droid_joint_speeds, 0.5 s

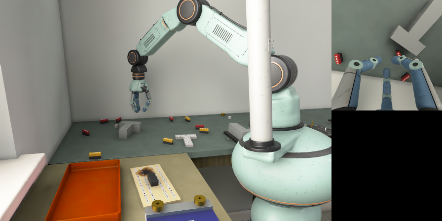R joints -8 42 77 -2 54 -30, 578 79 93, -1 -1 -100, 78 63 -1, 26, tips 0 -21 146, 18 11 146, -18 11 146. Torso joints 280. Base. Camera -327 775 381, 70 -67 -25, -70 -72 0

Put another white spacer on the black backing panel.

[-0.20, 0.60, -1.02, -0.02, 0.43, 0.12, 0.82, 0.000, 0.000, 0.000, 0.000, 0.000, 0.000, 0.000, 0.000, 0.000, 0.000, 0.000, 0.000, 0.000]
